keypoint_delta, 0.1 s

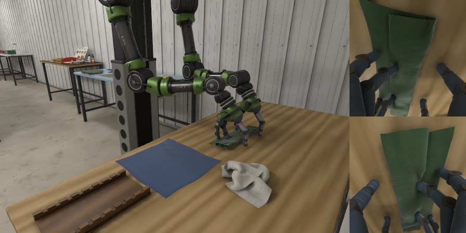R 234 400 831, 11 99 8, -73 3 69, 81, tips 0 -59 145, 12 58 147, -12 21 147. L 324 399 917, -7 99 -12, 73 -3 -68, 81, tips 0 59 145, 12 -55 147, -12 -22 147. Base. Camera 1279, 0 34 94, 100 1 0

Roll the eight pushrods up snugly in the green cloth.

R498495501499499501505500495t500500500i500498500m500499500 L499496502497499502504500496t500500500i500502501m500502499 B500500500
